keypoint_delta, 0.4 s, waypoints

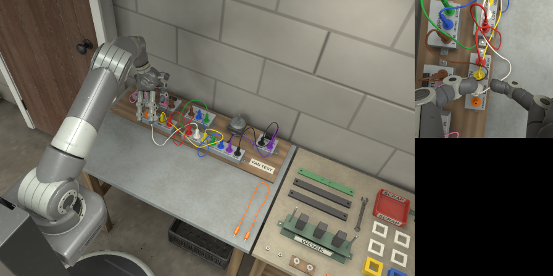R -135 1128 1116, 34 92 -17, -39 -2 -92, 18, tips 0 -22 158, 30 125 157, 0 20 160, -30 125 157. Base. Camera 1289, 5 77 64, 100 -6 0

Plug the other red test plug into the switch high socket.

R559502473422516540417518542t500500500i500501500m500500500r500500500 B500500500
